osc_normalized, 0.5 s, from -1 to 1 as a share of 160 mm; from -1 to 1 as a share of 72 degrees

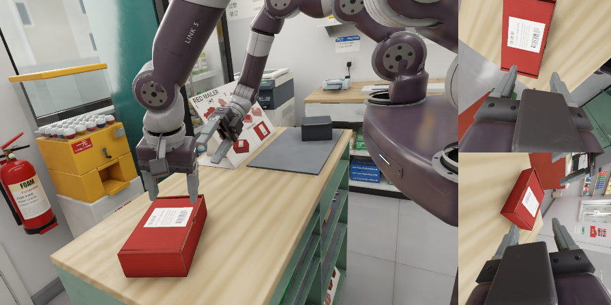R 527 -108 170, 39 79 -48, 21 43 88, 70. L 541 115 170, 18 -19 -96, -98 -10 -17, 70. Base. Camera 304 557 432, 23 -90 -37, -97 -19 -14

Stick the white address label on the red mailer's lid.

done
